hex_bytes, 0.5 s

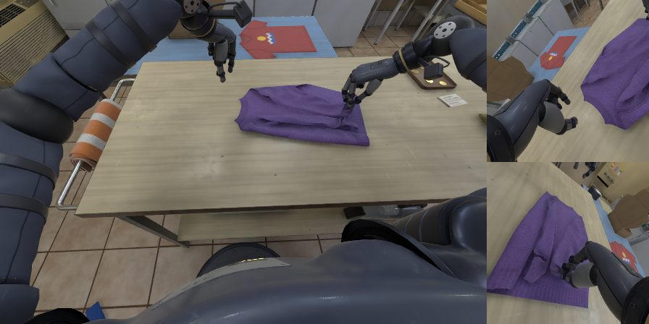R 337 384 460, 0 100 0, -93 0 37, 0, tips 15 39 125, 25 47 125, 7 50 126, -10 43 56, -22 42 51. L -46 292 473, 0 100 0, -39 0 -92, 18, tips 15 -24 125, 15 -70 126, 7 -44 75, -10 -40 66, -22 -39 60. Base. Head -15 58. Camera 1295, 0 85 53, 100 0 0

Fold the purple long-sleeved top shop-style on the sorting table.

8187D08527FD7FD7DDFFF800800800800800800800800800800800800800800800800800800800800800CF9800800800800800800800800800800800800800800800800800800800800
